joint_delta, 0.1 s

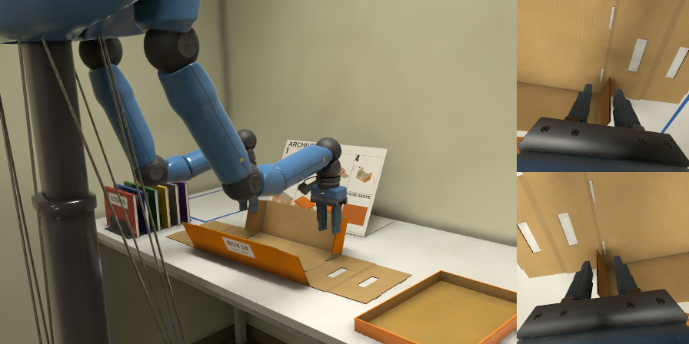R joints -9 22 79 0 -101 -2, 565 -143 102, 0 0 -100, -18 98 0, 38. L joints -5 11 94 0 -105 15, 504 182 101, 0 0 -100, -18 98 0, 38. Torso joints 742. Base. Camera -443 -1287 617, 55 81 -22, 82 -57 -5

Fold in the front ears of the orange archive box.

R499501499500500501499 L500500500500500500500 B500500500
